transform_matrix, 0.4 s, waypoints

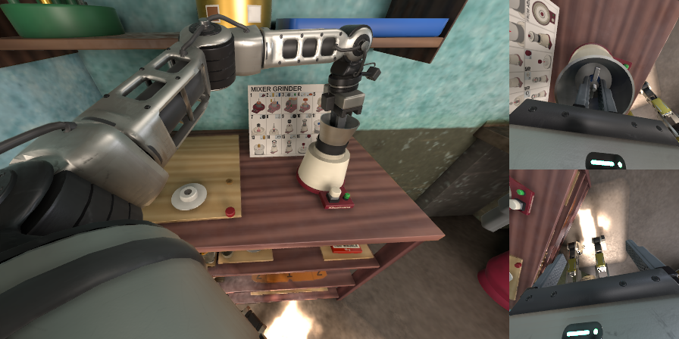R 376 -145 257, 0 0 -100, 0 -100 0, 110. L 586 171 192, 13 -12 -98, -67 -74 0, 15. Head 42 42. Camera 102 56 435, 56 50 -66, 66 -75 0
right matrix: 1.000 -0.001 0.000 0.376 -0.001 -1.000 0.001 -0.145 0.000 -0.001 -1.000 0.257; gripper: 0.110
left matrix: 0.732 -0.669 0.128 0.586 -0.658 -0.744 -0.120 0.171 0.176 0.004 -0.984 0.192; gripper: 0.015
head: 0.725 0.725

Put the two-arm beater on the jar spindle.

right matrix: 1.000 -0.003 0.000 0.377 -0.003 -1.000 0.001 -0.145 0.000 -0.001 -1.000 0.257
left matrix: 0.738 -0.662 0.129 0.586 -0.651 -0.749 -0.119 0.171 0.176 0.004 -0.984 0.190; gripper: 0.028
head: 0.722 0.725
